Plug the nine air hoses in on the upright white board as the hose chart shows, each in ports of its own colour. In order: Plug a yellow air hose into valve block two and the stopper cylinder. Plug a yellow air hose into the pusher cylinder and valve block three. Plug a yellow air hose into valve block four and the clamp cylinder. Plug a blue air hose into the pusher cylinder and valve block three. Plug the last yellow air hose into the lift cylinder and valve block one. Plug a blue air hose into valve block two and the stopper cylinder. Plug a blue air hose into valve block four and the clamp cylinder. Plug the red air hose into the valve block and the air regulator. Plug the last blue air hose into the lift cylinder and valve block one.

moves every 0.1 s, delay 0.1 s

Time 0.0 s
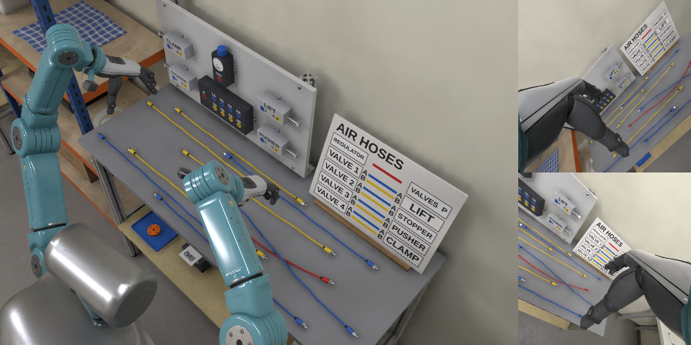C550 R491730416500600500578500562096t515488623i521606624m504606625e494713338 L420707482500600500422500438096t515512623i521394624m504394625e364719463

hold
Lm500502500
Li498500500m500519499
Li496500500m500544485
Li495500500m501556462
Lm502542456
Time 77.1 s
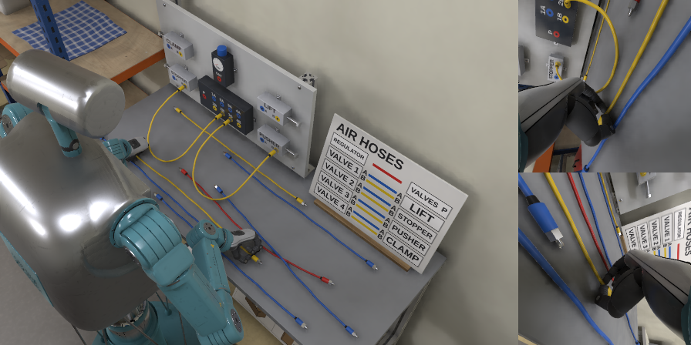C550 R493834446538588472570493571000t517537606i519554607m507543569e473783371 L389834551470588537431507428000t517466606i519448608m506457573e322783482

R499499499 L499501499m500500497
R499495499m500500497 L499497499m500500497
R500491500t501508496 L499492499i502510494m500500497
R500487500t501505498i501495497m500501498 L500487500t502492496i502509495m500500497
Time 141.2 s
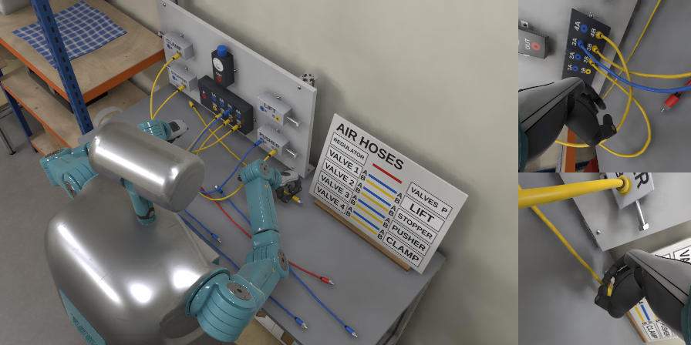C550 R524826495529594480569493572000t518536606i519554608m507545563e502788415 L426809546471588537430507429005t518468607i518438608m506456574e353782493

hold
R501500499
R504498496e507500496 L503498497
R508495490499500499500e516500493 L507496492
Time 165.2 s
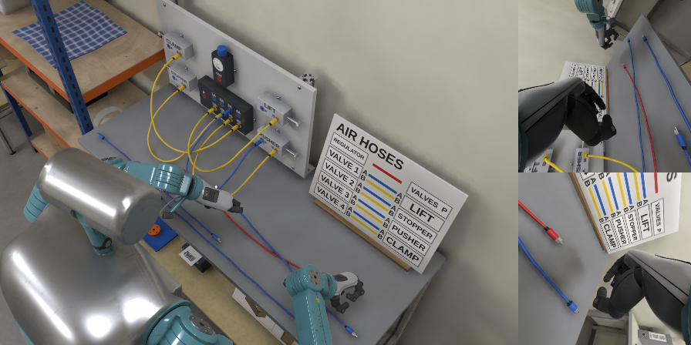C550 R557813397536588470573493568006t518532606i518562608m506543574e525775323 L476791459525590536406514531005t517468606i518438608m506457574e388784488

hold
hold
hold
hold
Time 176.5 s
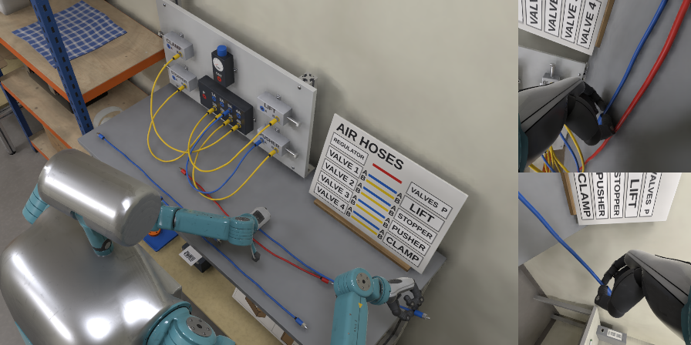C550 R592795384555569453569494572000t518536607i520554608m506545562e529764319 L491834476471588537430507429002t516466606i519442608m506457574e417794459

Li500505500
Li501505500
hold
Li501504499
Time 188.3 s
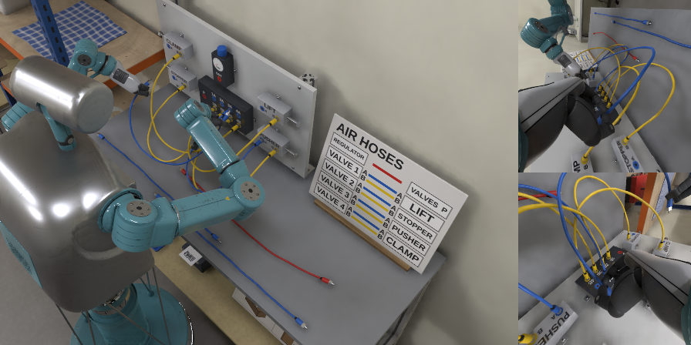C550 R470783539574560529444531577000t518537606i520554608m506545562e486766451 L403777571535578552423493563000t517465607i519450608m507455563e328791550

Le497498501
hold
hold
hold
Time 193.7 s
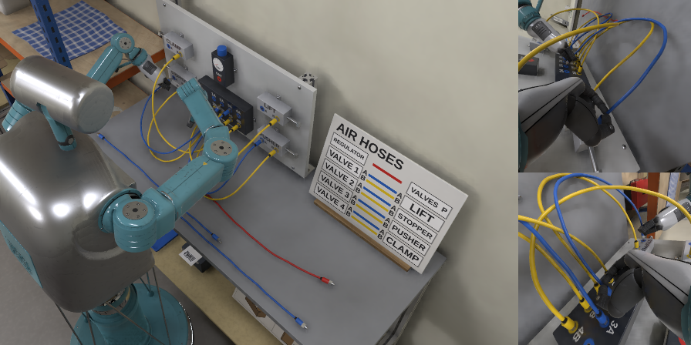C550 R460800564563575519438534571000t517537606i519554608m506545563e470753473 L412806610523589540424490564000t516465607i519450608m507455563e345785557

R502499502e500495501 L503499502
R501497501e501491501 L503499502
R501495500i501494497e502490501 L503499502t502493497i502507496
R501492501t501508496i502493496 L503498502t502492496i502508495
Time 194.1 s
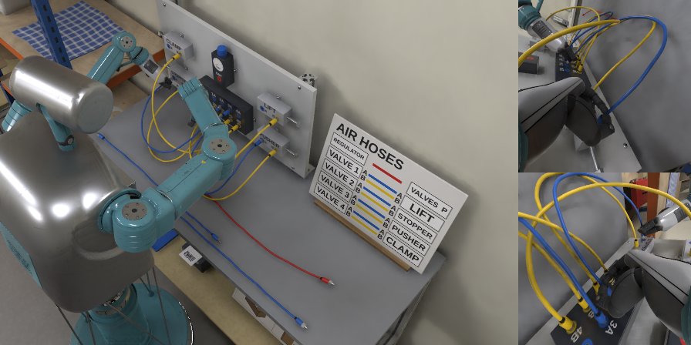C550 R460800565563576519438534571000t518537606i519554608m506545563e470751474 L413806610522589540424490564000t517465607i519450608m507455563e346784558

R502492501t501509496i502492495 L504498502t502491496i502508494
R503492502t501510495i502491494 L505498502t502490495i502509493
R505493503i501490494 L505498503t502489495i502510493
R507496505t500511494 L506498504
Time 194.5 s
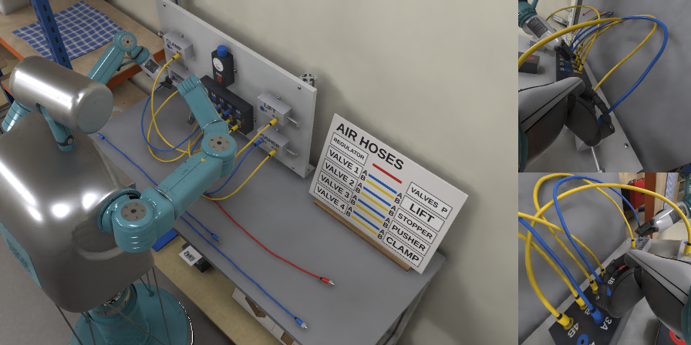C550 R460797565563576519438534571000t519537606i522554608m506545563e470749474 L414805610522589540424490564000t517465606i519450608m507455563e347784558

R509498506 L507499506t501492497i501507496m500501501
R512499507 L508500507i501507495m500501502
R514499507 L509500507
R515500507 L509500507t502491496i501509495
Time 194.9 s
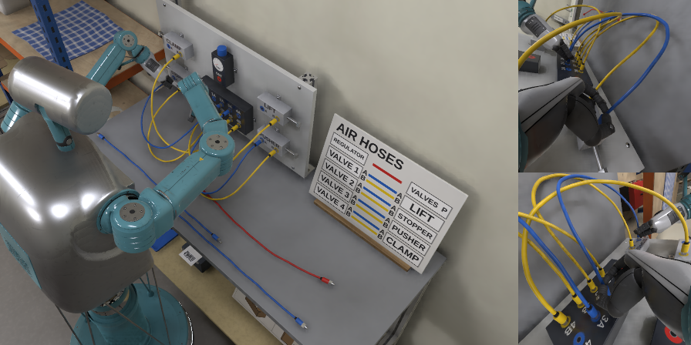C550 R460796566562576519437534570000t518537606i519554608m506545563e469748475 L414805611522589540424490564000t517465606i520450608m507455563e348783559

R515500507 L509501507
Lt501490496i501510494
R510499504 L505499505t501489495m500500499
R508499503 L503499503i502511493
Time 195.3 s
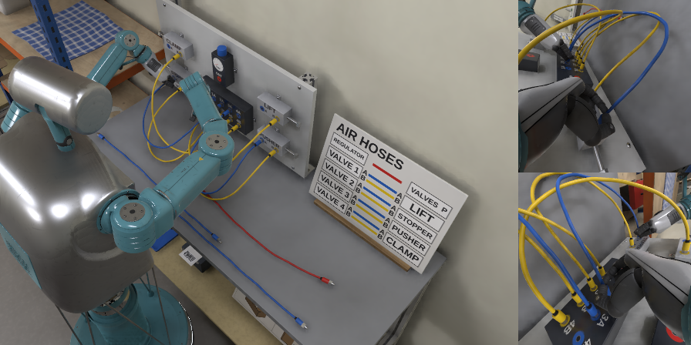C550 R461796567562576519437534570000t518537606i519554608m506545563e469748475 L415805612522589539424490564000t517465606i519450608m507456564e349782559

R504499501 L500499500
R501499500 L499500498
R500499499500501500500 L498500498
R499499499 L498500498t502490495i502509493m500499499
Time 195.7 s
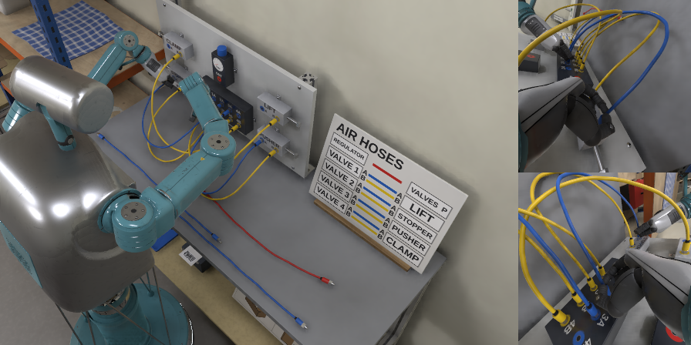C550 R461796566563576519438534571000t518537606i519554608m506545563e470748474 L415805611523589540424490564000t517465606i520450608m507456564e348783559

Lt501493497i501507495
Rt501509495i502491494 Lt501495498i501505497m500500501
Rt501508496i502492495 Lm500501503
R499499499t501507497i501493496m500500499 Lm500501504
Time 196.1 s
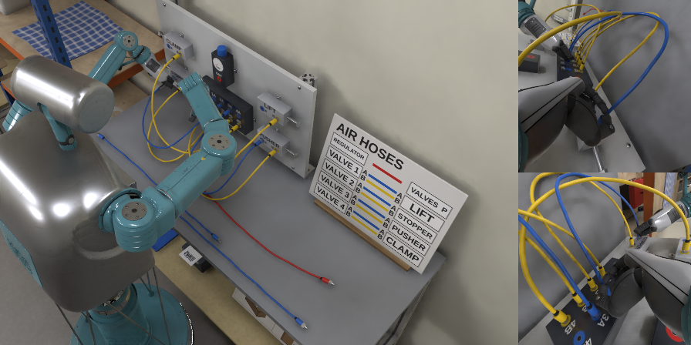C550 R461796566563576519438534571000t518537606i520554608m506545563e470748474 L415805611523589540424490564000t517465607i520450608m507455563e347783558

Rt500505498i499495497 Lt501494497i500505496
Lt501493497i500506496
Li501507495
Lt502492496
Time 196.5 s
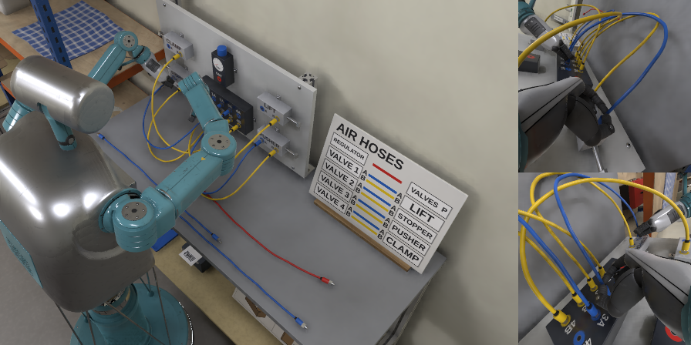C550 R461796566563576519438534571000t518537607i520554609m506545562e470748474 L415805611522589540424490564000t517466607i519450609m507456567e347783558

Li502508494
Li500507495e506505496
Lt501495497i500505496e513508493
Lt501494497i501506496m500500501e516508491
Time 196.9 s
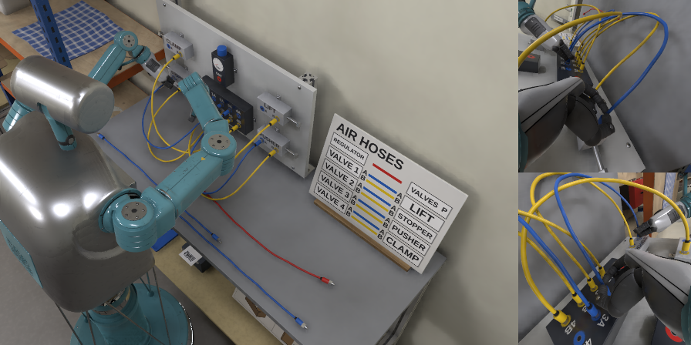C550 R461796566563576519438534571000t517537607i519554609m506545562e470748474 L415805611523589540424491564000t517465607i520450608m507456567e348784558

Le514506492
L498500498i499505496
Lm500500501
hold
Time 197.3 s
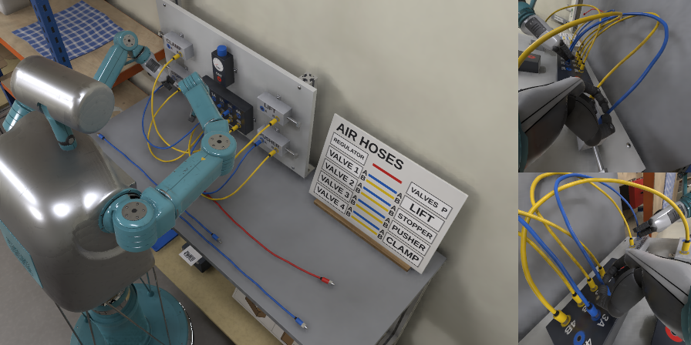C550 R461796566563576519438534571000t517537607i519554609m506545562e470748474 L415805611523589540424491564000t517465607i521450609m507456568e354786555

hold
Li502507496
Re497511500 Lt502493497i502507495
Re494523499 Li501508495m500500499
Re491527500 Lt501495497i498505496
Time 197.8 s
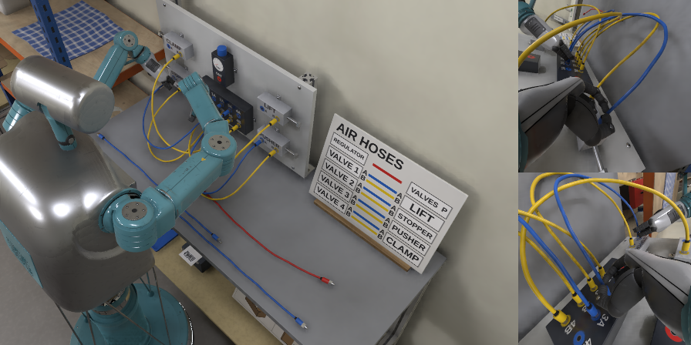C550 R461796566563576519438534571000t517537607i519554609m506545562e469750474 L415805611523589540424491564000t517465607i522450609m507456568e354786555

Rt501506497i501493496m500500501e489526500
Rt501508496i501492495e487525501 Lm500500501
Rt501509495i501491494e484524501 Lt501494497i501506496
Rt501508496i501492495e482522502 Lt502493497
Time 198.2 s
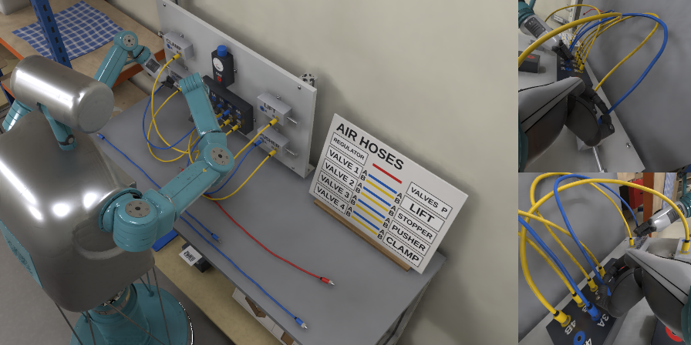C550 R461796566562576519438533571000t518537607i519554609m506545563e465761474 L414805611523589540424490564000t517465607i519450609m507456567e354786555

Re480520502 Li502507495m500500499
Re479518503 Lt502492496
Rt501507497i501493496e484512502 Li502508494
Rt501505498i501494497m500500499 Lt502491496i502509494m500500498
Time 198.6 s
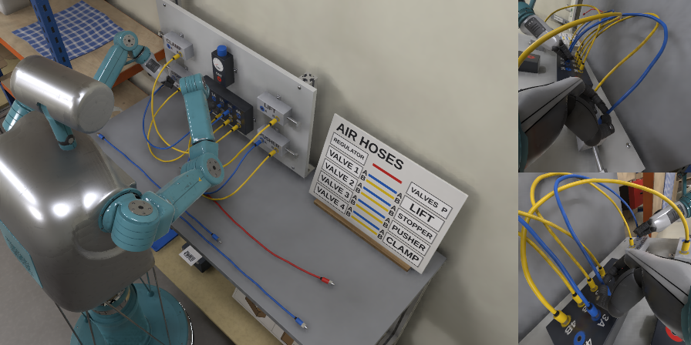C550 R461796566562576519438533571000t517537607i519554609m506545563e457770475 L414805611523589540424490564000t517465607i519450609m507456567e354786555

Lt502490495
Rt501505497 Li502510493
Lt502489495m499499498
Lt502489494i502511492
L500500499t502488494
Lm500500499
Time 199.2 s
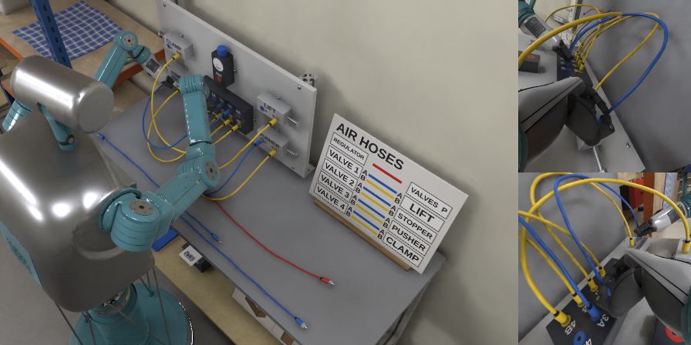C550 R461796566563576519438534571000t517537607i519554609m506545562e455771475 L414805611522589540424491564000t517465607i520450609m506455564e354786555

hold
Lm500500499
L500500500
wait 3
Rm500500501
Rt501503498i501497497m500500502 Lt502492495i501506494m500501502
Rt501499499i500503498m500499504 Lt501498499i500496498m500500506
Rt500496500i499507499m500499510 Lt501503500i499490499m500502508
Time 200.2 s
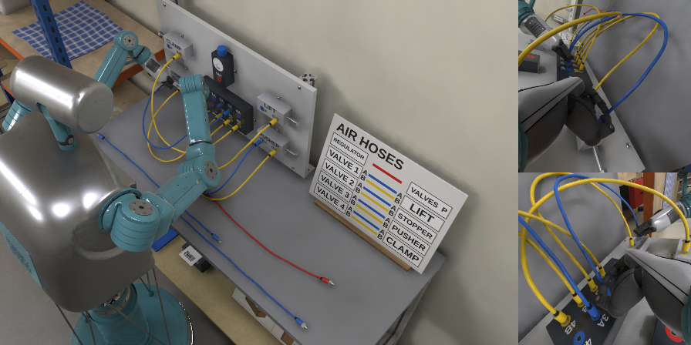C550 R461796566563576519438534571000t517537607i519554609m506545563e455771475 L415805611522589540424490564000t517465607i520450608m506455563e354786555

Rt500496500i499507499m500499506 Li498489500m500501508
Rt500496500 Lt501504500i498492500m500500506
Rt500498500m500500502 Lt500502500i499497500
L500500500
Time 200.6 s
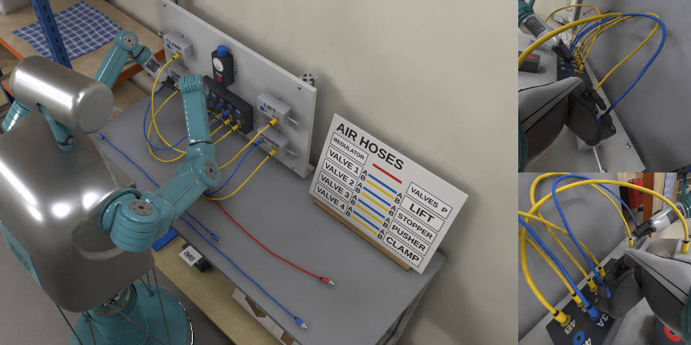C550 R461795566563576519438534571005t517533606i518561607m506544570e455771475 L415805611522589540424490564005t518467607i518439608m506457573e354786555

Rm500500502 L499499499
R497496499500502500500m500500502 L498494497t500499500
R494491497501503500500m500500502e503497500 L495488494
R492486493502505500500m500500502e508497498 L491480488500499500500
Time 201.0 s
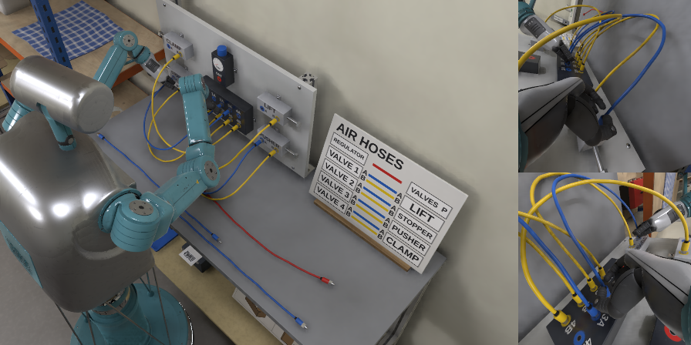C550 R461795566563576518439534572006t517532606i518562608m506543572e455771475 L414804610522589540424490564006t518468606i518438608m506456574e354786555

R494485488502506501500e512497495 L486474483e481501502
R497487482502507501500e516499492 L480471477500499500500e466498506
R502490478502508501500i500499500e520501488 L475469473500498500500e456494507
R508494473503509501500e526501483 L475473468499497499500e453493505
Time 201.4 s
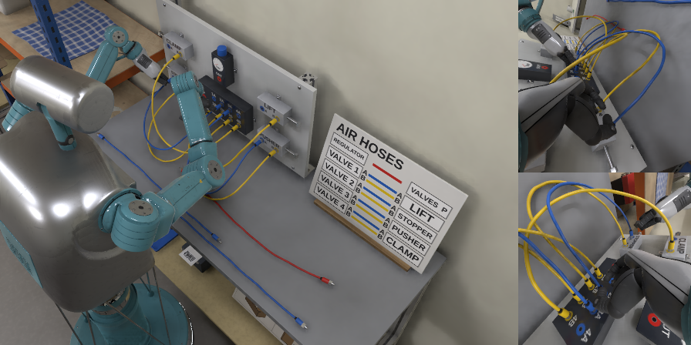C550 R458789561564576515445531578006t517532606i518562608m506543574e460770473 L408794604522589541423490563005t518467606i518438608m506456574e346786556

R513496468503509501500e530501479 L478478465499497499500e454491502
R516498463502510501500e528505475 L485485462499496499500e466497497
R518498460502511502500e524509473 L492492461499495499500e474500494
R520498456503512502500e529504469 L501500462499494499500e481501494
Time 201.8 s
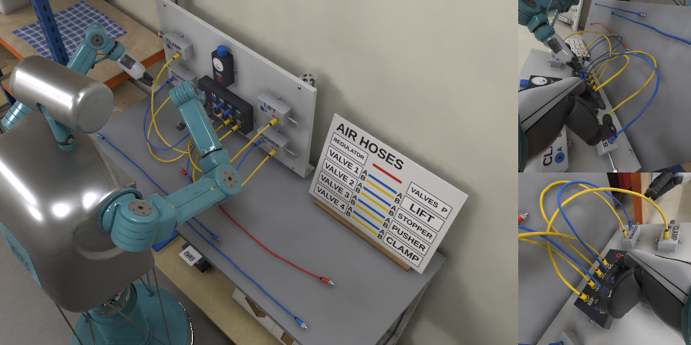C550 R463787547564576510455526586006t517532606i518562608m506543574e471771465 L399784589521588542420491559005t518467606i518438608m506456574e328784557

R520498453503513501500e534495465 L508507464499494499500
R519497451503513501500e529497464 L515512467499493499500
R517497451503513502500e520504465 L519514469499493499500
R515497450504514502500 L521517471500493499500
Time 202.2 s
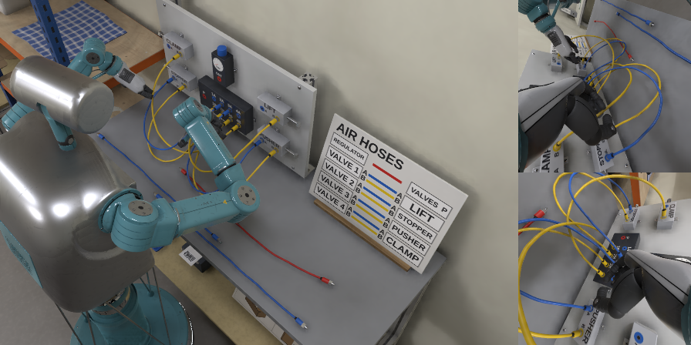C550 R471786528564577503471521593006t517532606i518562608m506543574e484772450 L402786574518588544414492551005t518467606i518438608m506456574e324787553

R513498450504514501500 L522518472500493499500
R514501452503514501500 L522518472500493499500
R516506455503514501500 L522518473500493499500
R520513460503513502500 L522518473500493499500
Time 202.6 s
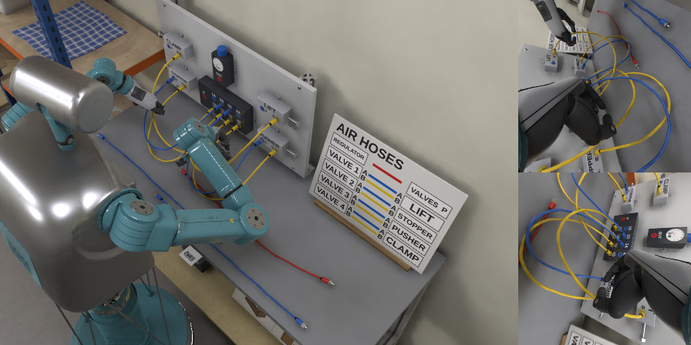C550 R476786506562578496489514598006t517532606i518562608m506543574e489775435 L411794562514588545409493541005t518467606i518438608m506456574e329793549

R524520466503513502500 L521518474500493499500
R529526470503512501500 L519516475500494499500
R531530471503511500500 L517515476500494499500e517515481
R530531470503511501500 L515514476500494499500
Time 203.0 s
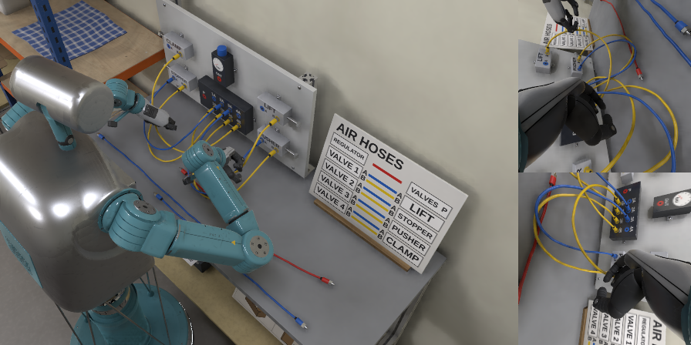C550 R486794491559580488507509599006t517532606i518562608m506543574e491779416 L420801551510588547405494531005t518467606i518438608m506456574e337799542

R528529468503510501500 L513513477500495499500
R525526467503509501500 L511512478500495499500
R523524467503509501500 L510511478500495499500
R519520470502508500500 L509510480500496500500
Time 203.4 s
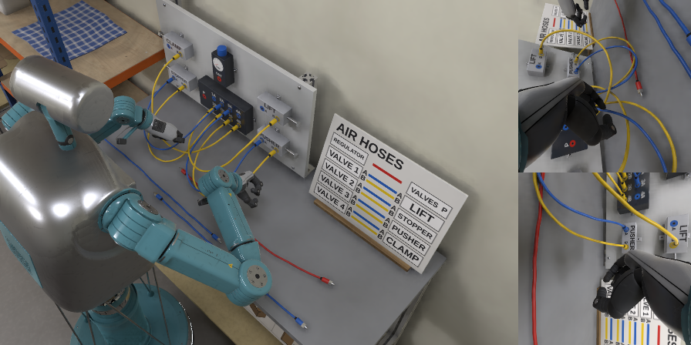C550 R498806477555582483522505597006t517532606i518562608m506543574e489778394 L426807541507588547403495523005t518467606i518438608m506456574e343805535

R515516474502506500500 L507508484500497500500
R510512481501505500500 L505505489500497500500
R506508488 L503503493
R503504494500501500500 L501502496
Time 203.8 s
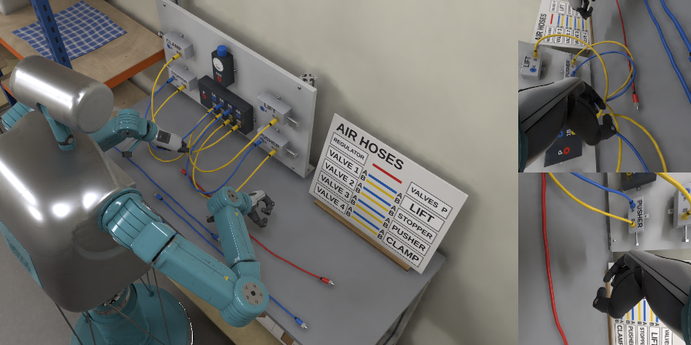C550 R505813466553582480531502595006t517532606i518562608m506543574e487773381 L429810534505588548402496518005t518467606i518438608m506456574e347807529

R501501498
hold
hold
B496498500
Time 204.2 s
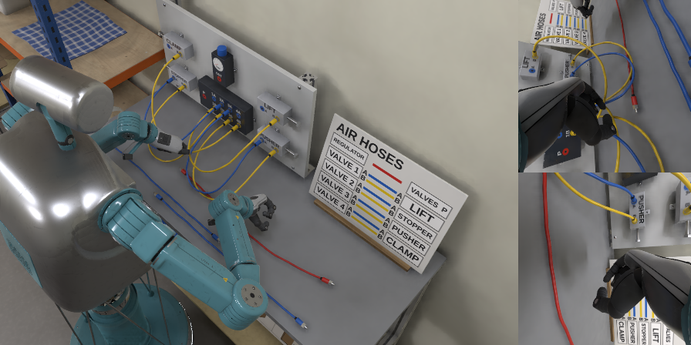C550 R506814465553582480532502595006t517532606i518562608m506543574e487772380 L429811533505588548402496517005t518467606i518438608m506456574e347808529

B486493500
L500499499 B472487500
B460481499
B454478499
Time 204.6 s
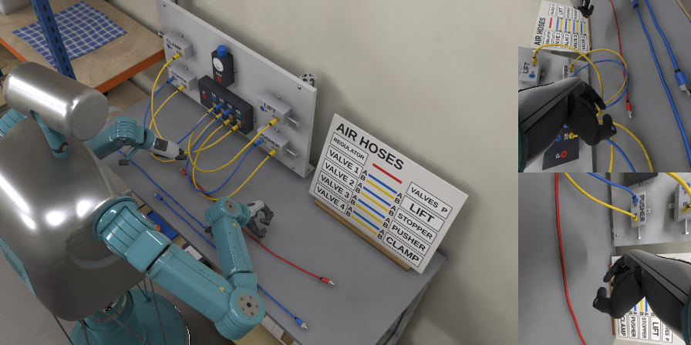C550 R503814456553582480532503595006t517532606i518562608m506543574e484772374 L426811525505588548402496518005t518467606i518438608m506456574e345807522

B455479499
B462482500
B474488500
B489495500
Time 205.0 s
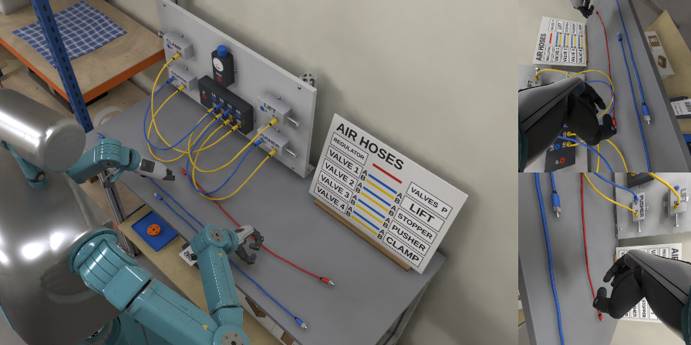C550 R495814436553582480532502595006t517532606i518562608m506543574e477772353 L419810505505588548402496518005t518467606i518438608m506456574e338807502

hold
hold
hold
hold
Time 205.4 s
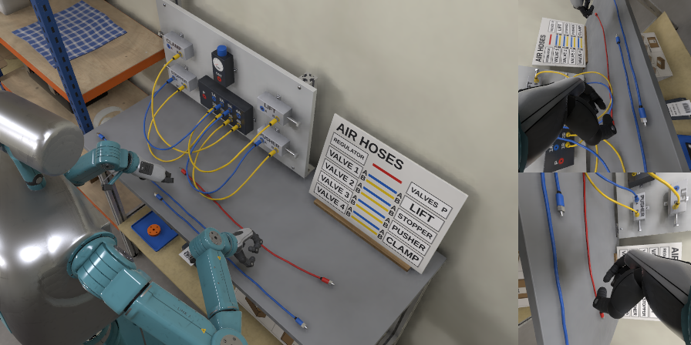C550 R495814435553582480532502595006t517532606i518562608m506543574e476772350 L419811504505588548402496518005t518467606i518438608m506456574e337807499

hold
hold
R500498500 L500498500
R500492500e496498499 L500492500e499491502
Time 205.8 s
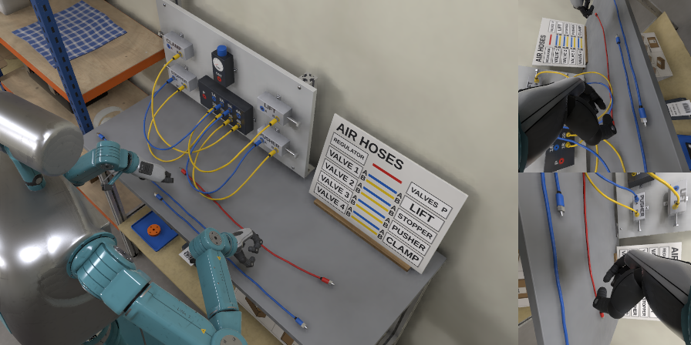C550 R495814435553582480532502595006t517532606i518562608m506543574e476772350 L419811504505588548402496518005t518467606i518438608m506456574e337807499

R500483500e492494498 L500484500e498481503
R500476499e491490499 L499476500e498474504
R499473499e492487499 L499472499e501473504
R500475500e493486500 L500475500500500500500e500474503
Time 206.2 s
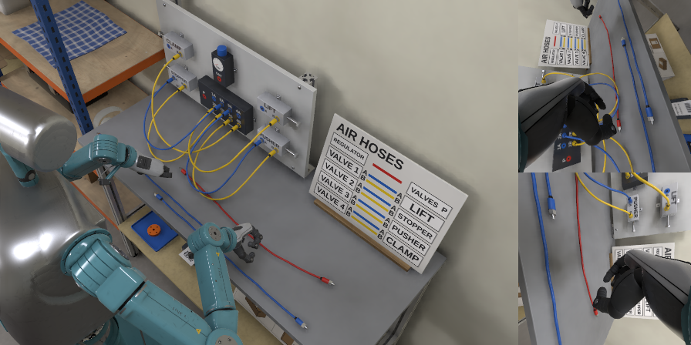C550 R495806435553582480532502595006t517532606i518562608m506543574e474770350 L418802504505588548402496518005t518467606i518438608m506456574e337801501

R500478501e493486500 L501479500e498476502
R500479500e493486500 L500479500e498476501
R500480500e493486500 L500479500e497476501
R500482500e492487500 L500482501e496476501
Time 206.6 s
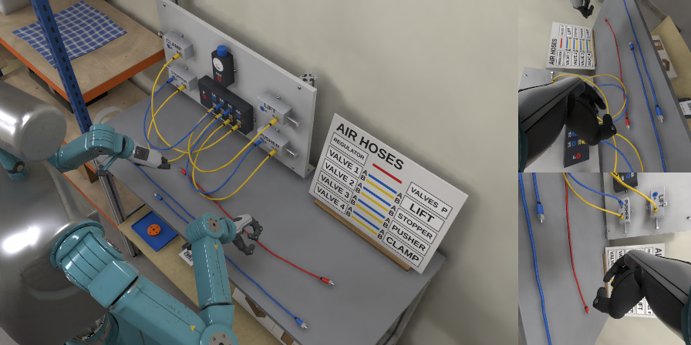C550 R495796435553583480533502595006t517532606i518562608m506543574e471763350 L419793504505588548402496518005t518467606i518438608m506456574e336790501

R500487501e491490500 L500487501e493477501
Re492497500 L500495500e495487501
hold
hold
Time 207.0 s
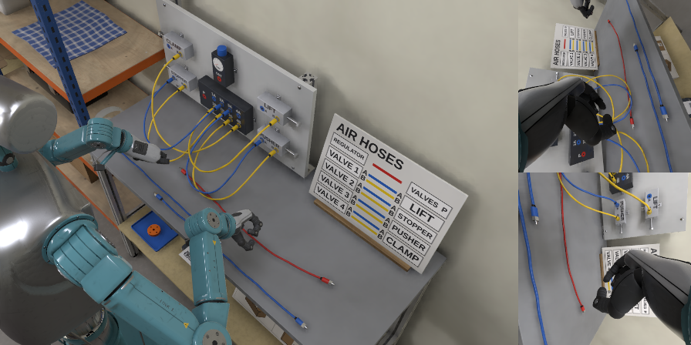C550 R495792435553583480532502595006t517532606i518562608m506543574e467759350 L419789504505588548402496518005t518467606i518438608m506456574e334781502

hold
hold
hold
Re495507501
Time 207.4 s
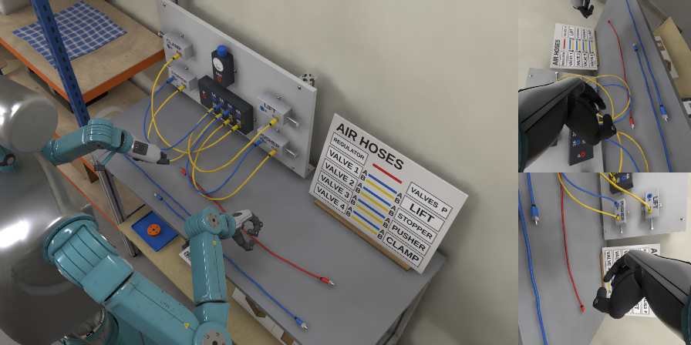C550 R495792435553582480532502595006t517532606i518562608m506543574e467760350 L419789504505588548402496518005t518467606i518438608m506456574e334781502

Re486518503
Re478527506
Re474530509
Re472530512
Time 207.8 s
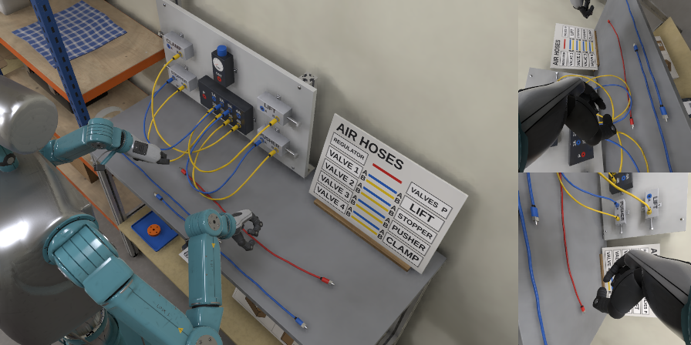C550 R495792435553583480532502595006t517532606i518562608m506543574e462766351 L419788504505588548402496518005t518467606i518438608m506456574e334781502

Re471529515
Re469527518
Re468525520
Re474519518
